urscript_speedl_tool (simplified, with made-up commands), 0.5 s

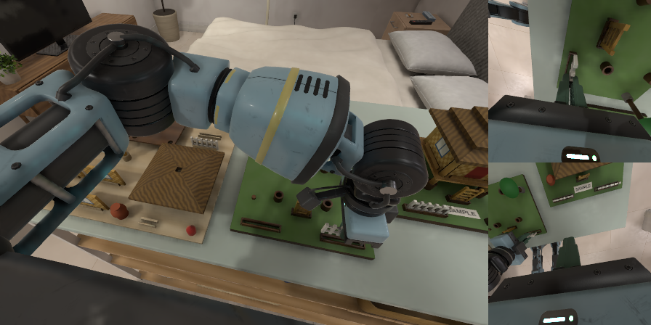R 404 185 148, 1 100 0, 98 -1 -21, 0. L 196 397 153, 14 99 -3, 21 0 98, 5. Base. Head 11 51. Camera 464, 0 78 63, 100 0 0

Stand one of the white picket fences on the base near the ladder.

right: speedl(in_tool([0.000, 0.000, 0.000, 0.00, 0.00, 0.00]), a=5)
right: rq_move(255)
left: speedl(in_tool([-0.011, -0.008, 0.019, 0.00, 0.00, 0.00]), a=5)
left: rq_move(255)
set_base([0.000, 0.000, 0.000])
set_head([0.00, 0.00])
